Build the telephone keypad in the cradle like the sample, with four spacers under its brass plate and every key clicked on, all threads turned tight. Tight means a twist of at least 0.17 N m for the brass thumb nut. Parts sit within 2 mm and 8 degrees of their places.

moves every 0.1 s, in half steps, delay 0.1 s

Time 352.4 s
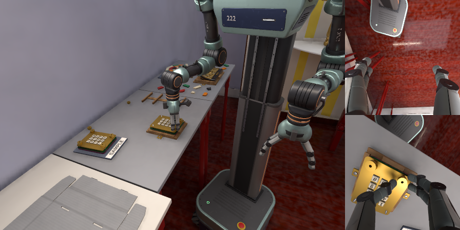C533 R494644454500600500532500405022t500479645i512519647m488519647e549579511 L588629378500600500586500448126t500575645i512426647m488426647e645576433

R500498500500386500500
R502500502500388500500
R502500502500386500500
R500498502500388500500
R500498500500388500500
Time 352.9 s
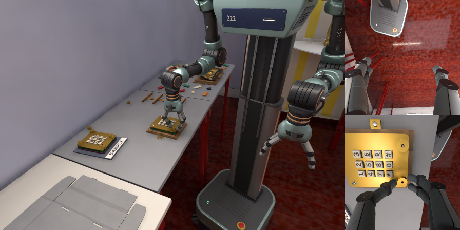C533 R494644454500600500596500472022t500479645i512519647m488519647e549579511 L588629378500600500586500448126t500575645i512426647m488426647e645576433

R500498500500386500500
R502500500500388502500
R500500502500422502500
R502498502500466500500
hold
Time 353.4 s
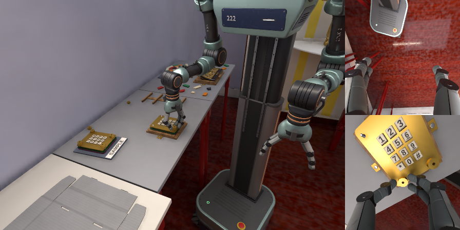C533 R494644454500600500582500557022t500479645i512519647m488519647e549579511 L588629378500600500586500448126t500575645i512426647m488426647e645576433

hold
R500500500500502500500t500501500i500498500m500498500
R500502500500504500500t500504500i500494500m500495500
hold
R500500500500502500500t500504500i500494500m500495500
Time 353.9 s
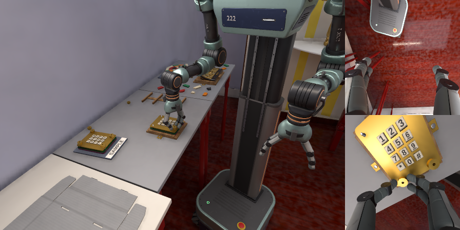C533 R494644454500600500582500557018t500481645i512516647m488516647e549579511 L588629378500600500586500448126t500575645i512426647m488426647e645576433

R500500500500502500500t500499500i500494500m500495500
R502500500500504500500t500499500i500499499m500494500
R500500500500506500500t500504499i500495498m500497499
R500500500500516500500t500511496i500493496m500495497
R500500500500552500500t500513495i500491496m500494496
